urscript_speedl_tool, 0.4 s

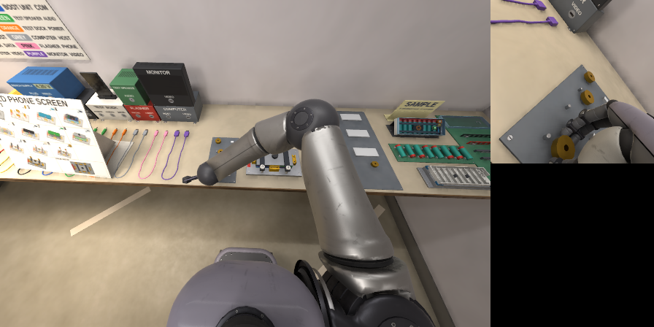R -110 585 320, 0 100 0, 4 0 100, 23, tips 13 20 105, 20 56 106, 5 56 106, -8 34 55. Base. Head 2 58. Camera 598, 0 85 53, 100 0 0

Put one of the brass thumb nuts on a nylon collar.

speedl(in_tool([0.001, -0.001, -0.009, 0.00, 0.00, 0.00]), a=5)
rq_move(237)
set_thumb([0.002, 0.031, -0.011])
set_index([-0.002, -0.010, -0.005])
set_middle([0.000, -0.010, -0.007])
set_ring([0.000, 0.000, -0.008])
set_base([0.000, 0.000, 0.000])
set_head([0.00, 0.00])
